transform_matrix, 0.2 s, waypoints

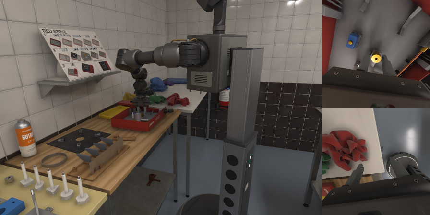R 403 -382 133, 16 -6 -98, -93 -34 -13, 76. L 535 118 44, 0 0 -100, -82 -58 0, 32. Camera -444 1059 513, 62 -73 -30, -77 -64 -2
right matrix: 0.324 -0.932 0.161 0.403 -0.939 -0.338 -0.065 -0.382 0.115 -0.130 -0.985 0.133; gripper: 0.076
left matrix: 0.575 -0.818 -0.002 0.535 -0.818 -0.575 -0.002 0.118 0.001 0.003 -1.000 0.044; gripper: 0.032

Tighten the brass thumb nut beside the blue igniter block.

right matrix: 0.324 -0.932 0.161 0.403 -0.939 -0.338 -0.065 -0.381 0.115 -0.130 -0.985 0.133
left matrix: 0.918 -0.397 -0.001 0.535 -0.397 -0.918 -0.003 0.118 0.000 0.003 -1.000 0.044
